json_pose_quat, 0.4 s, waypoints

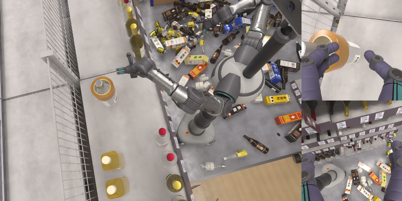R 310 -170 1538, 58 31 -75, 54 -84 8, 83, tips 0 -50 96, 8 49 97, -8 49 97. L 477 290 1685, 69 8 -72, -44 -75 -50, 29, tips 0 20 96, 8 -20 97, -8 -20 96. Camera 116 572 2560, 19 -24 -95, -86 -51 -4
{"right": {"position": [0.310, -0.170, 1.538], "rotation": [0.064, -0.894, -0.279, -0.345], "gripper": 0.083, "thumb": [0.000, -0.050, 0.096], "index": [0.008, 0.049, 0.097], "middle": [-0.008, 0.049, 0.097]}, "left": {"position": [0.477, 0.290, 1.685], "rotation": [0.167, -0.872, 0.314, -0.336], "gripper": 0.029, "thumb": [0.000, 0.020, 0.096], "index": [0.008, -0.020, 0.097], "middle": [-0.008, -0.020, 0.096]}}

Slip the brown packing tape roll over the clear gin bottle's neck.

{"left": {"position": [0.463, 0.266, 1.689], "rotation": [0.166, -0.872, 0.314, -0.335]}}
